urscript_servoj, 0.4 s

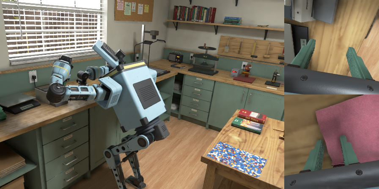R joints 130 -3 -95 81 -88 85 -96, 493 97 14, 7 0 -100, 0 -100 0, 32. L joints 145 76 -74 126 98 -102 -40, 434 353 208, 37 0 -93, -93 1 -37, 61. Torso joints 280. Base. Camera -915 1332 735, 51 -79 -34, -83 -56 7
servoj([2.2633, -0.0525, -1.6521, 1.4105, -1.5445, 1.4913, -1.6811]) # right
rq_move(180) # right
servoj([2.5248, 1.3207, -1.2900, 2.1973, 1.7108, -1.7766, -0.6907]) # left
rq_move(113) # left
set_torso([0.280])
set_base([0.000, 0.000, 0.0000])

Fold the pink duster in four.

servoj([2.2586, -0.0335, -1.6549, 1.4283, -1.5477, 1.4862, -1.6814]) # right
rq_move(208) # right
servoj([2.5248, 1.3190, -1.2904, 2.1961, 1.7103, -1.7768, -0.6905]) # left
